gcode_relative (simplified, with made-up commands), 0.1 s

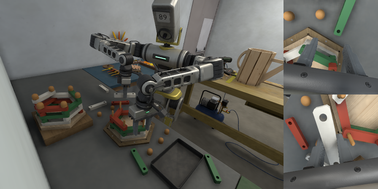R 377 -75 147, 0 0 -100, 75 66 0, 24. L 557 156 138, 0 0 -100, 91 -40 0, 50. Base. Camera 956 367 553, -76 -43 -48, -53 84 9

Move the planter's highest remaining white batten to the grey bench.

T1 G91 G1 X-7.3 Y-18.7 Z-7.9 A0.0 B0.2 C-2.1 S0.2
T2 G91 G1 X-19.5 Y-11.5 Z3.6 A0.0 B-0.2 C1.1 S49.8
